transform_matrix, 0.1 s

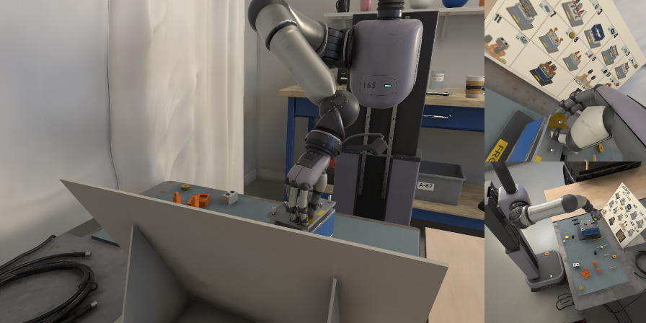R 558 -48 867, 0 0 -100, 94 -34 0, 16, tips 9 26 104, 21 53 105, 7 55 106, -8 36 47. Base. Camera 1099 101 1146, -85 -43 -31, -45 89 0
matrix: 0.338 0.941 0.001 0.558 0.941 -0.338 0.000 -0.048 0.000 0.001 -1.000 0.867; gripper: 0.016; thumb: 0.009 0.026 0.104; index: 0.021 0.053 0.105; middle: 0.007 0.055 0.106; ring: -0.008 0.036 0.047
base: 0.000 0.000 0.000

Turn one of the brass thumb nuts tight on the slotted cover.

matrix: 0.420 0.907 0.003 0.558 0.907 -0.420 -0.004 -0.047 -0.002 0.004 -1.000 0.867; gripper: 0.001; thumb: 0.019 0.056 0.089; index: 0.018 0.038 0.099; middle: 0.005 0.036 0.097; ring: -0.009 0.036 0.047
